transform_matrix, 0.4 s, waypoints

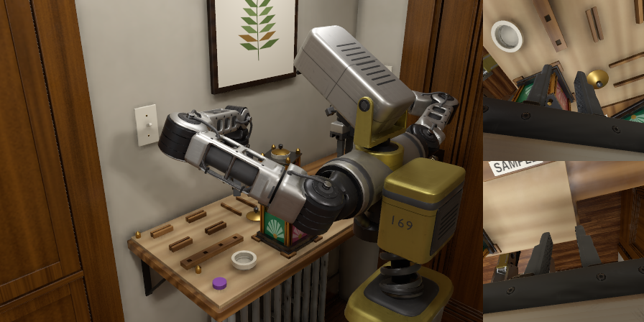R 320 -330 183, 0 1 -100, -5 -100 -1, 33. L 416 78 177, 1 2 -100, 77 -64 0, 33. Base. Camera -369 841 702, 66 -66 -37, -71 -70 -2
right matrix: 0.999 -0.053 -0.001 0.320 -0.053 -0.999 0.006 -0.330 -0.001 -0.006 -1.000 0.183; gripper: 0.033
left matrix: 0.638 0.770 0.014 0.416 0.770 -0.638 0.017 0.078 0.022 0.001 -1.000 0.177; gripper: 0.033
base: 0.000 0.000 0.000

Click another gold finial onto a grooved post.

left matrix: 0.895 0.430 0.123 0.520 0.425 -0.903 0.060 0.169 0.137 -0.002 -0.991 0.175
